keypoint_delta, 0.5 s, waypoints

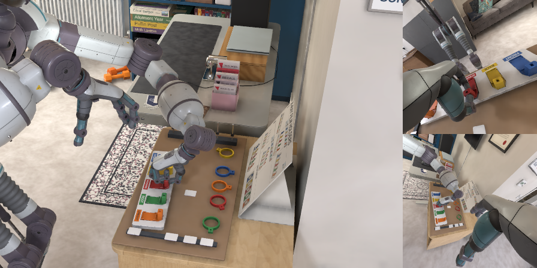R -215 706 1081, 0 100 0, 75 0 67, 119, tips 21 -14 152, 30 130 154, 6 130 155. L -87 1191 1473, 0 100 3, 100 0 1, 3, tips 25 -41 133, 27 -72 135, 9 -56 79. Camera 1230, 2 55 84, 100 -3 0

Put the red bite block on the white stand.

R500500500t500500500i500500500m500500500 L508507508491501489482498488t500501500i500499500m500500500
